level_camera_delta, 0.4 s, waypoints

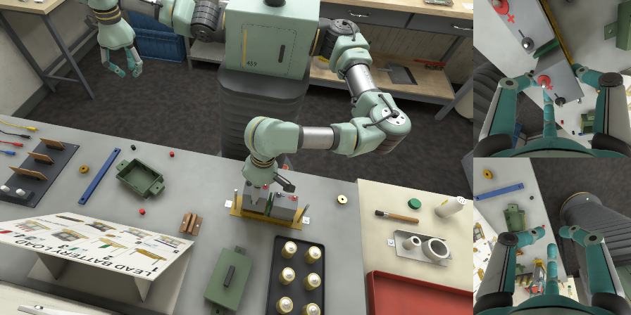R -311 478 651, 0 100 0, 85 0 53, 27, tips 0 -22 146, 19 11 147, -19 10 146. L 74 655 351, 0 100 0, -22 0 -98, 37, tips 0 41 147, 12 -15 142, -12 -15 142. Base. Camera 776, 2 82 57, 100 -2 0

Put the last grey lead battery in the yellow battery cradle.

R500500500t500500500i500500499m500500500 L502520498499500501485t500465486i498524493m501523494 B500500500
